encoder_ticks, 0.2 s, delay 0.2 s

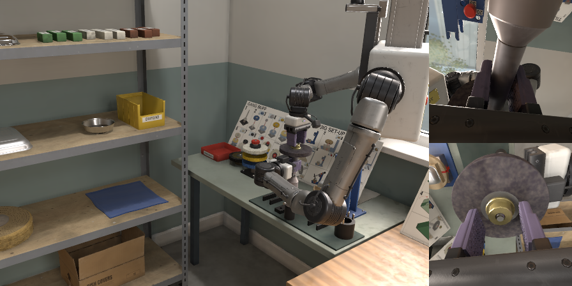R joints 66 23 -84 128 70 -99 126, 330 -30 333, 0 1 -100, 41 91 0, 46. L joints 13 17 -40 94 110 -76 -87, 327 -32 238, -43 -90 0, 90 -43 0, 24. Torso joints 454. Base. Camera -45 1590 888, 38 -86 -33, -91 -41 2
2799,2311,1087,3499,2844,917,3480,46,2191,2237,1593,3112,3300,1180,1054,24,454,0,0,2048

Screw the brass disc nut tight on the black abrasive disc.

2904,2336,1127,3443,2960,924,3409,46,2196,2242,1592,3133,3300,1188,1094,0,454,0,0,2048
